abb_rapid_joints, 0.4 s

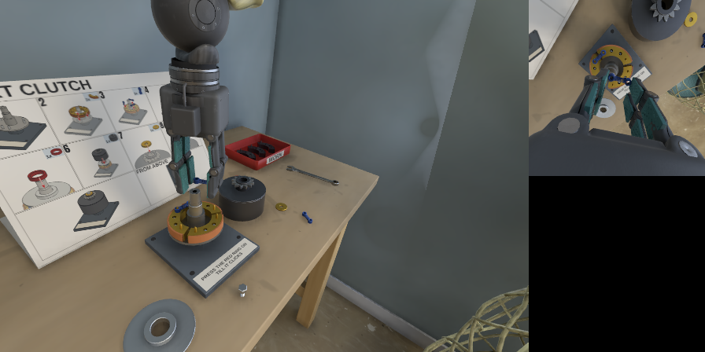R joints 132 24 20 90 -40 -53 -48, 824 -281 158, -1 -1 -100, -95 31 1, 36. Torso joints 670. Camera 804 76 375, -20 -84 -50, -98 18 10
MoveAbsJ [131.5,23.6,20.4,90.1,-40.3,-53.1,-47.9], vmax, fine, tool0;
g_MoveTo 36.5;
Set_torso [669.5];

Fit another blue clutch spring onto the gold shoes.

MoveAbsJ [127.1,20.8,22.1,86.2,-39.6,-52.1,-47.1], vmax, fine, tool0;
g_MoveTo 33.7;
